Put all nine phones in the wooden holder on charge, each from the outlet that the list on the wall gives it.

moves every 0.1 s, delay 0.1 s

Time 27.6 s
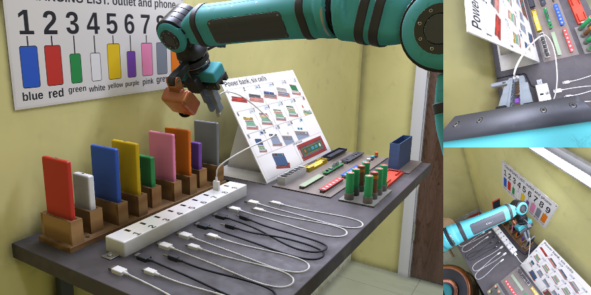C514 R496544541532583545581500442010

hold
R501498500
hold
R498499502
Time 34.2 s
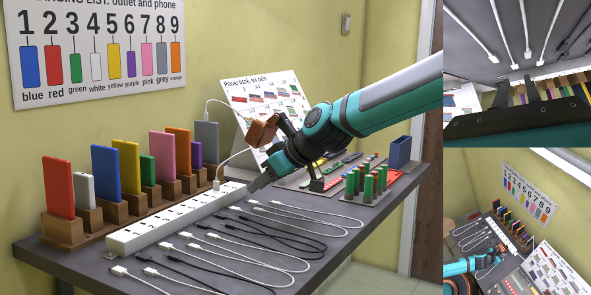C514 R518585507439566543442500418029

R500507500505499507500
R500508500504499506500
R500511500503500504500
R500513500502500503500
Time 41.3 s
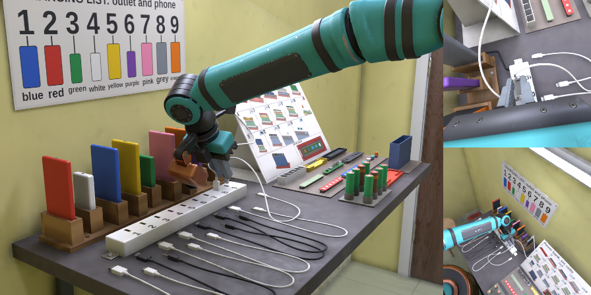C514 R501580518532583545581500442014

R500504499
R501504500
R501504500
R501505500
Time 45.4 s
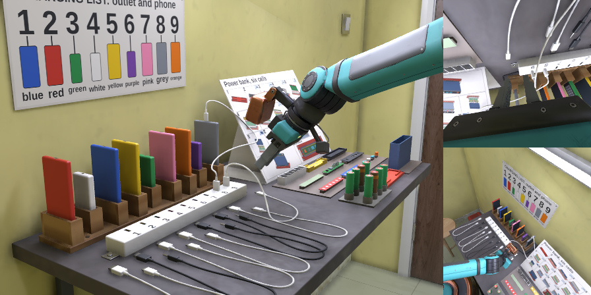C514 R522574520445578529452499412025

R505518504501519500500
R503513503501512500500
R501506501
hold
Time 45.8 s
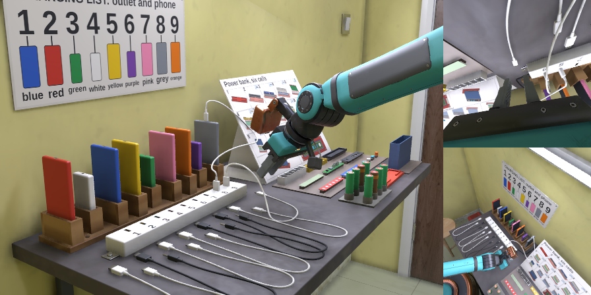C514 R525581522455577546427499431025

hold
hold
hold
R498507501504500504500
R496513502508499508500
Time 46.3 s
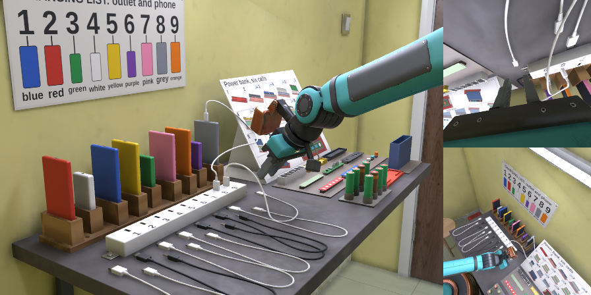C514 R525581522456576547427500432025

R496517502511499509500
R497514502510499509500
R498512501508500507500
R500511501506500505500
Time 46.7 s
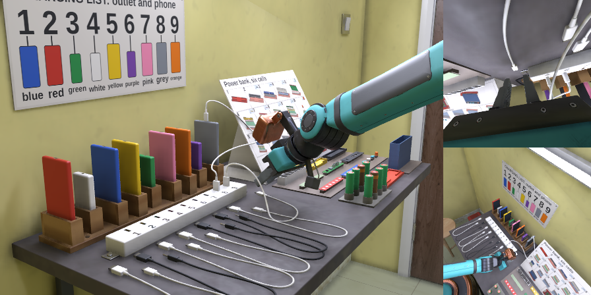C514 R523586523449568553427500431025

R500512500
R500512500
R500509500
hold
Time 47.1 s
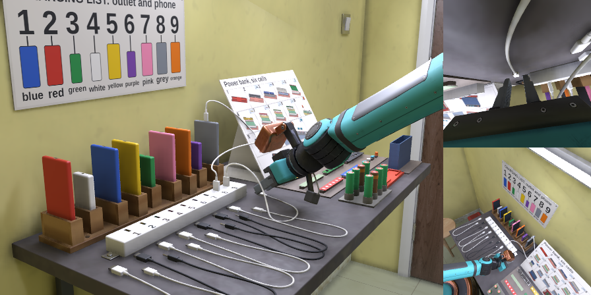C514 R523591523446561558427500431025

hold
hold
R500499499500500501474
hold
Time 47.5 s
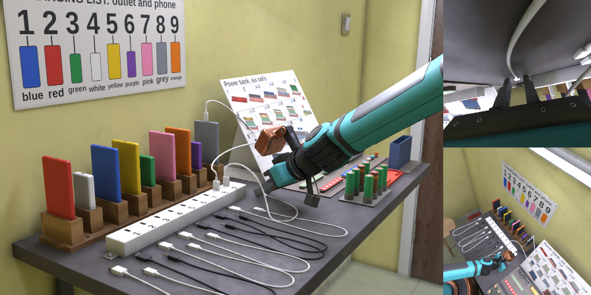C514 R523592523446561557428500431025

hold
hold
hold
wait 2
R501486499
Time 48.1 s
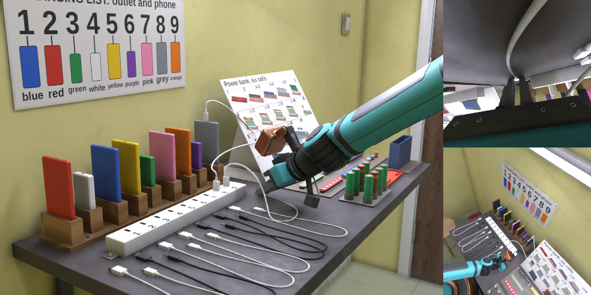C514 R523592523445561557427500431010

R500472499500498499500
R498456497499491498500
R494450495498483497500
R491451494496476495500
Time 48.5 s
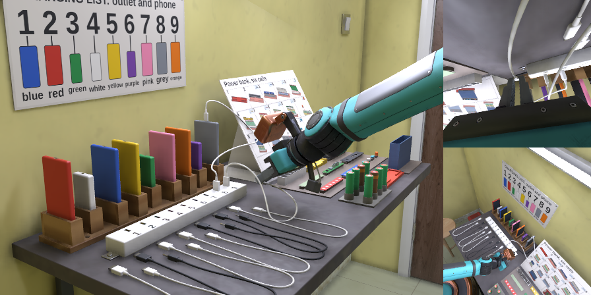C514 R522582523443562554432500427010

R490458494494473492500
R489467493492472488500
R489471493492473485500
R489475492493474482500
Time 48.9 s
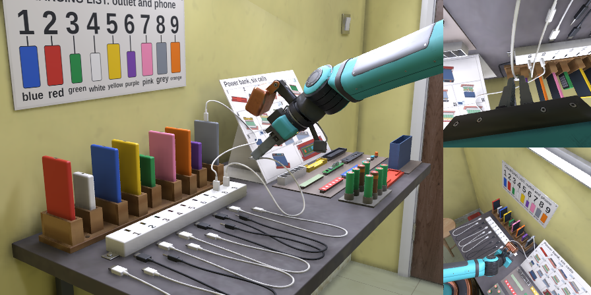C514 R519568520437572529459501409010

R488476493494474481500
R487478492496474480500
R486479492497474479500
R486481492499475479500
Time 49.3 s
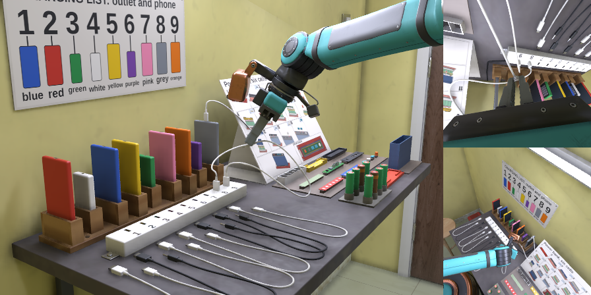C514 R514560518451587506490501401010

R485482492500475479500
R484483492502475480500
R483484492503474480500
R483485492505474480500
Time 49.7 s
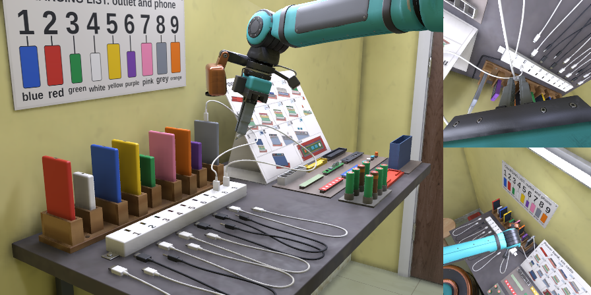C514 R509553515475597496521501402010

R483486493507475480500
R484488493509475481500
R483489494510475482500
R483490495512475483500
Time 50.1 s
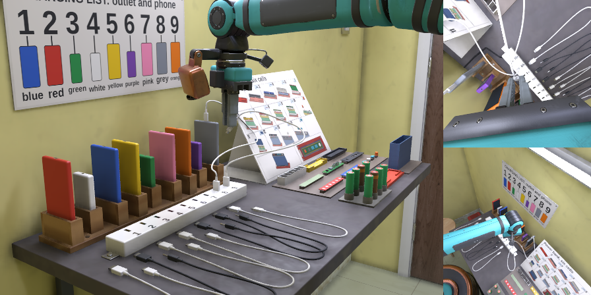C514 R503549513500600501551501414010

R482490497513476483500
R481491499516478483500
R478491501518481483500
R474493504521486482500
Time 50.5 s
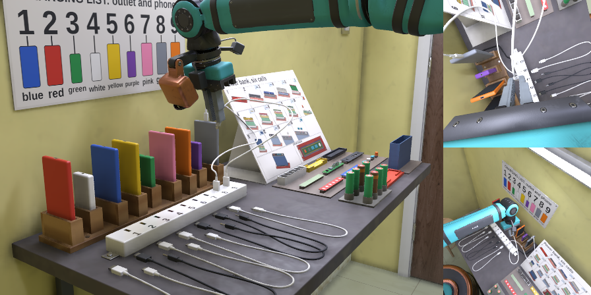C514 R497546512517597518572500431010

R469495508522491482500
R465497513519495486500
R465499516513498491500
R477499513507499496500
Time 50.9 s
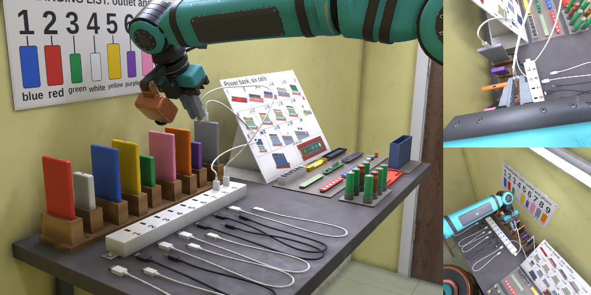C514 R484544516533582546581500442010

hold
hold
hold
R501499500500500500500
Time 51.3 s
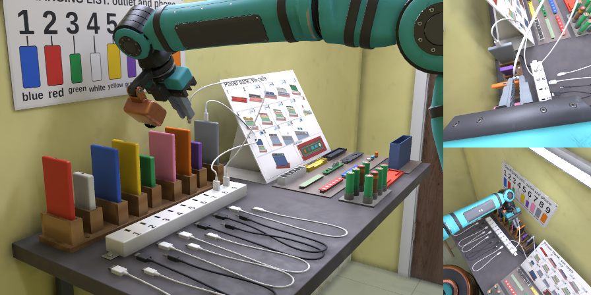C514 R480544518535580550582500442010

hold
hold
hold
R494501505
R487503510
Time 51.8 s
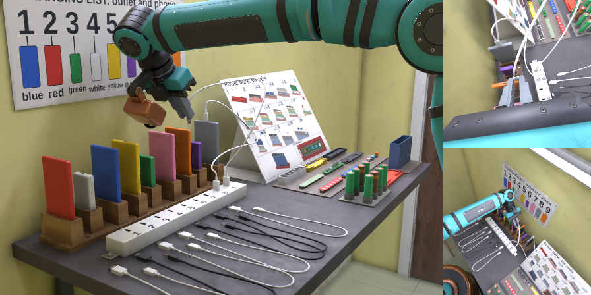C514 R480544518535580550582500442010

R482505513500501499500
R483504513
R488502509
R494502505
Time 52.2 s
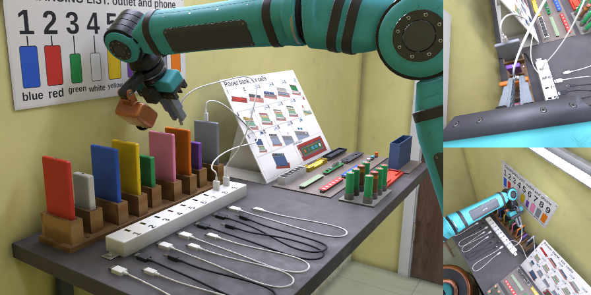C514 R475546522536579549581499442010

R499502502
R501502500
R501503500
R501503500
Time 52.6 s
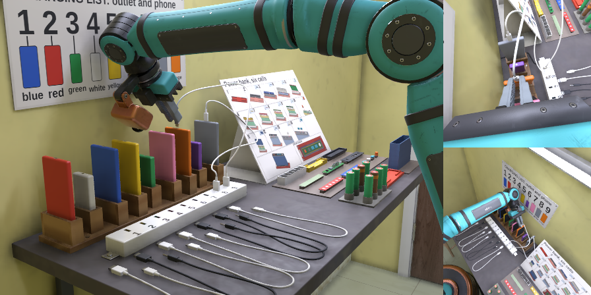C514 R472547524536579549581499441010

R501503500
R501503500
R502504500
R502506500
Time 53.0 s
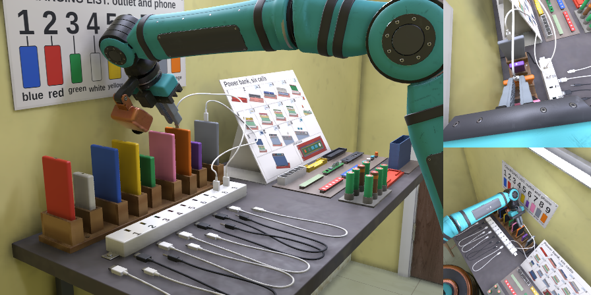C514 R472548524536579550581500441010

R501508500
R501509500
R501510501
R501510501
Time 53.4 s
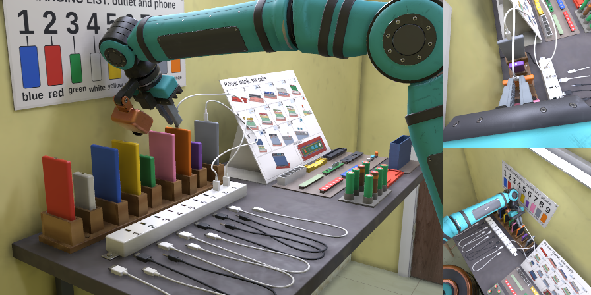C514 R472549523536579550581500441010

hold
hold
R501503501
R501499501498500501514
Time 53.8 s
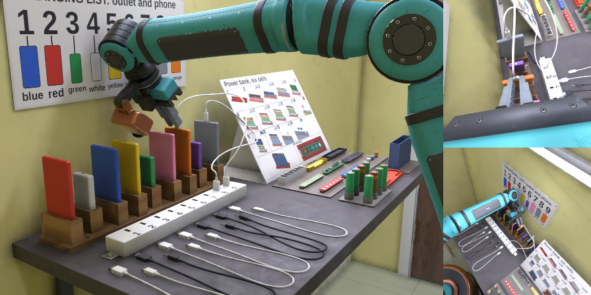C514 R472550523537578550581500441010

hold
R502498500
hold
R502495497
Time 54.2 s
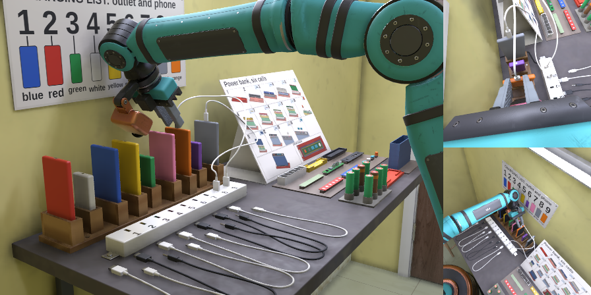C514 R472550524536579549581499441024

R498486491
R496476481498500502500
R503473471491500507500
R512478466483502514505
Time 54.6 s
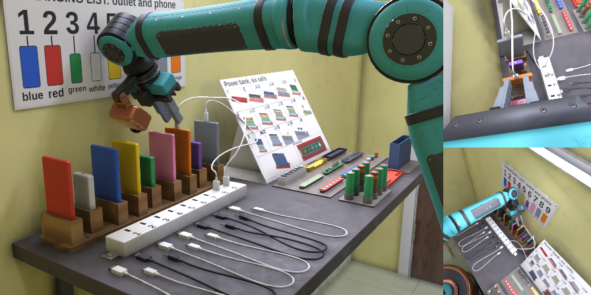C514 R471546521536580549581499441024

R521489469477507518500
R523498475476513520500
R522506481478519520500
R522509483481524519500
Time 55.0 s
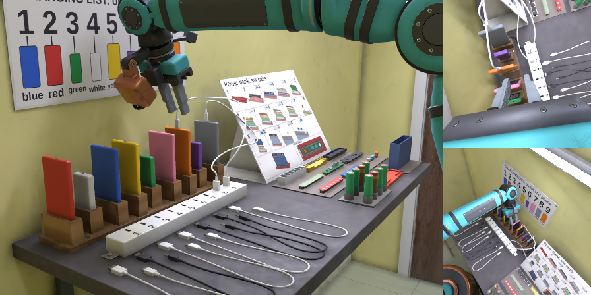C514 R477541510522594526577500436029

R523510485484526519500
R524512486486527520500
R524514487488527521500
R524516487489527522500
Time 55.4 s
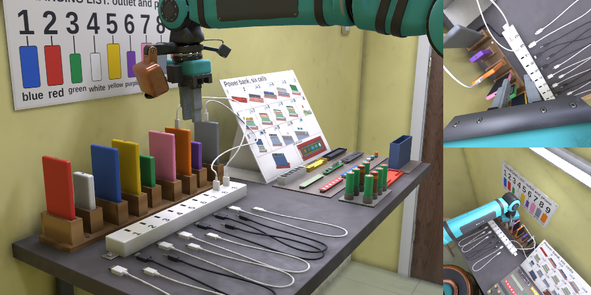C514 R484545504502600502553500415029

R525518488492527522500
R525519489494527522500
R525520490496527523500
R524522491498527523500
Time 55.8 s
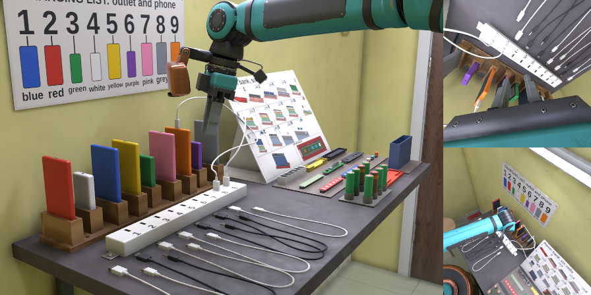C514 R493552500474596494522500402029

R523523492500527523500
R522525492502528521500
R521527493504529518500
R520530494504530514500
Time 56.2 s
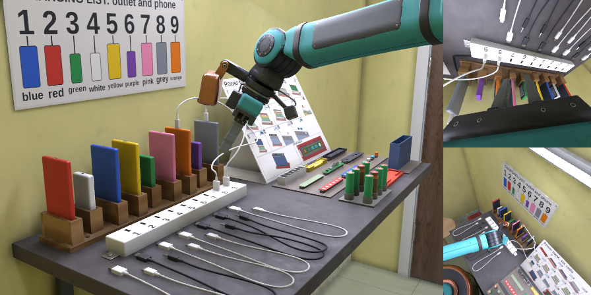C514 R501560497448585506487500401029

R517532496504529508500
R514534498503527504500
R508535500502521501500
R503534501501515500500
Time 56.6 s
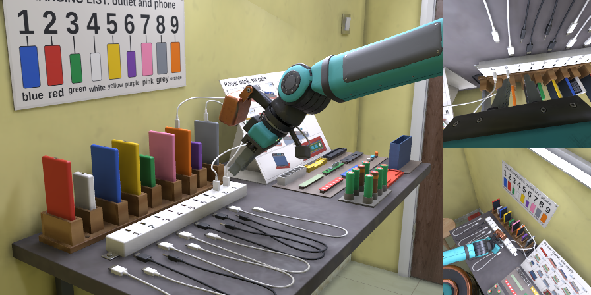C514 R507572496444577530453499412029

R500523501501508500500
hold
R501501499
R501499499
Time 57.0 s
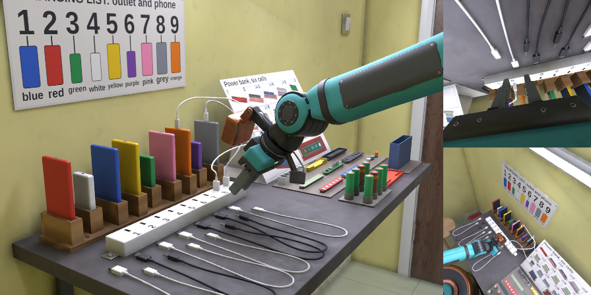C514 R508582496448577538441500419029

hold
hold
hold
R498507500504500506500
R496515501508500511500
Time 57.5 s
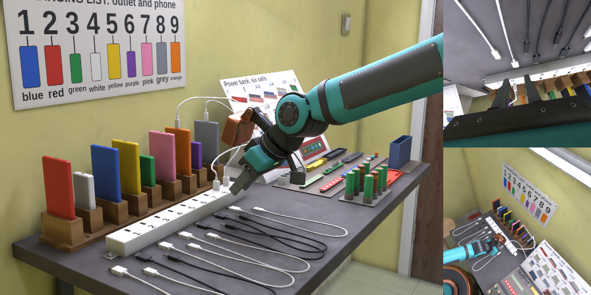C514 R508582496448576538441500419029

R497519502510500513500
R499517502509500511500
R500516501506501508500
R501516501
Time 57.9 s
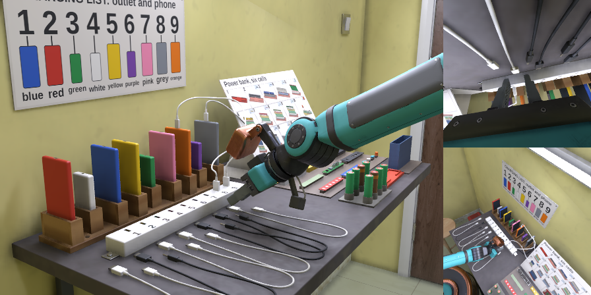C514 R507587497438565545441500419029

R501512500
hold
hold
hold
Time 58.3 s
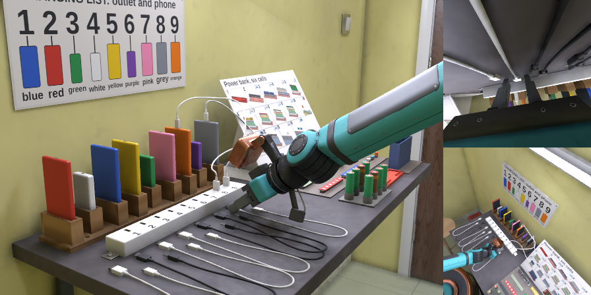C514 R507592497437561547440500420029

R501499499500500500470
hold
hold
R500499500
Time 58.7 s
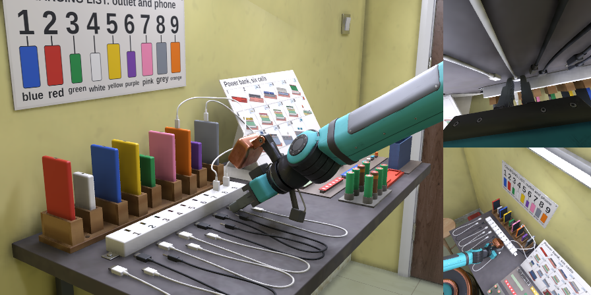C514 R507592497437561547440500420015

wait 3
R500488499499497499500
R499479499498494496500
R498476498495489491500
R498481499492485487500
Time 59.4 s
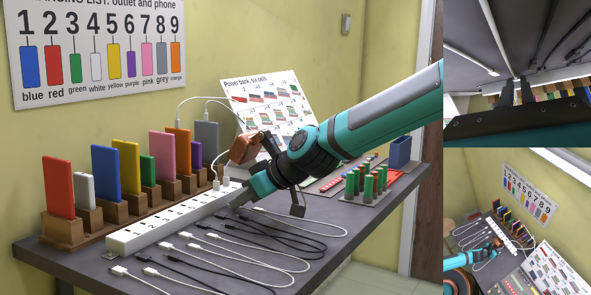C514 R506589497436563544443500418015

R498486499491482484500
R498489499491480482500
R498491498492480481500
R498492498493480481500
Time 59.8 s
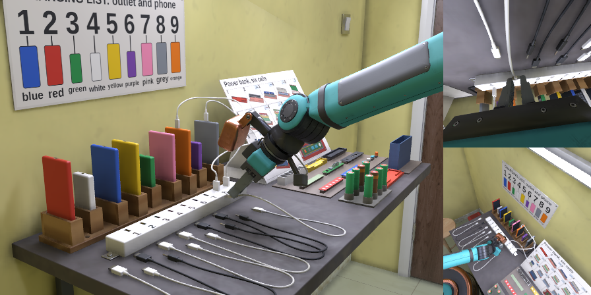C514 R506584497441576528458501409015

R497492497495480480500
R497493497496480480500
R496494497497480480500
R497495498498480480500
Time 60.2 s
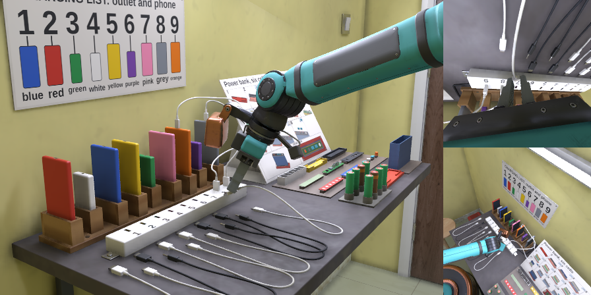C514 R504581496459591507485501401014

R497495498499479480500
R496495498501479480500
R496495498502480480500
R496496498504480480500
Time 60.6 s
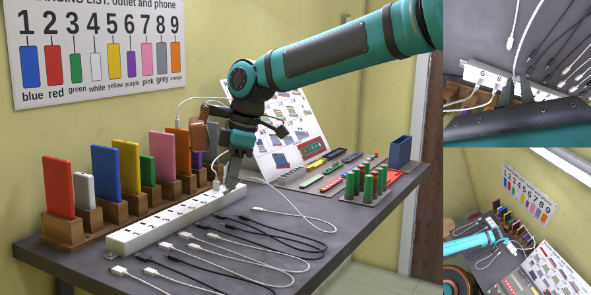C514 R504580496479598499508500400014

R496497498505480480500
R496497498506480480500
R496497499507480481500
R496498500508480482500
